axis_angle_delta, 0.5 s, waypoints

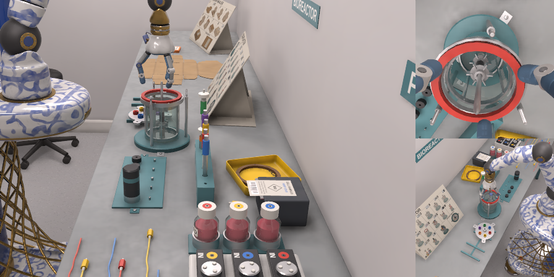R 435 160 208, 0 0 -100, 98 20 0, 85, tips 0 -56 146, 40 23 146, -42 24 147. Base. Camera 705 -1297 668, -7 91 -41, 100 9 3

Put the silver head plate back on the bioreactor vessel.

position: -1.8 4.3 -0.3; rotation: 0.06 0.04 1.00 5.2; gripper: 4.5; thumb: 0.0 2.0 0.0; index: -1.8 -1.0 0.0; middle: 1.9 -1.1 0.0
base: 0.0 0.0 0.0
